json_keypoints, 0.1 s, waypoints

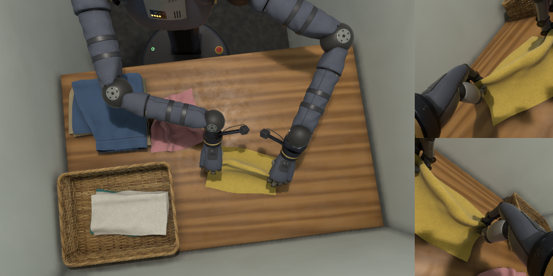R 593 165 60, 14 0 -99, 99 -1 14, 0, tips 19 39 123, 21 55 127, 6 54 126, -12 47 122, -28 49 109. L 624 369 60, 14 -4 -99, -95 28 -14, 0, tips 15 -50 118, 16 -64 125, 3 -61 124, -13 -57 122, -27 -58 109. Base. Camera 604 134 1169, -10 0 -100, -2 100 0
{"right": {"points": [575.9, 165.9, 179.1, 582.6, 165.5, 58.8, 602.5, 165.4, 61.6], "thumb": [19.1, 39.3, 123.2], "index": [21.4, 55.2, 126.6], "middle": [6.1, 53.5, 126.2], "ring": [-12.1, 47.3, 121.9], "little": [-27.9, 49.4, 109.1]}, "left": {"points": [607.8, 373.3, 178.9, 614.7, 371.7, 58.7, 633.7, 366.0, 61.5], "thumb": [15.0, -50.4, 118.2], "index": [16.2, -64.4, 125.2], "middle": [2.8, -60.8, 124.4], "ring": [-12.7, -56.5, 122.0], "little": [-27.5, -57.9, 109.3]}, "base": [0.0, 0.0, 0.000]}

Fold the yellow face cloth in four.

{"right": {"points": [582.5, 173.0, 216.4, 602.8, 175.0, 97.7, 622.1, 176.6, 102.7], "thumb": [22.1, 79.6, 99.0], "index": [18.6, 27.6, 112.1], "middle": [5.1, 37.6, 118.2], "ring": [-12.1, 47.4, 121.9], "little": [-27.8, 50.1, 109.1]}, "left": {"points": [598.7, 384.0, 216.1, 619.6, 380.9, 97.6, 638.5, 377.0, 102.7], "thumb": [20.6, -74.6, 102.6], "index": [19.6, -38.6, 114.7], "middle": [4.3, -49.1, 119.4], "ring": [-12.7, -57.1, 121.9], "little": [-27.3, -58.8, 109.3]}}
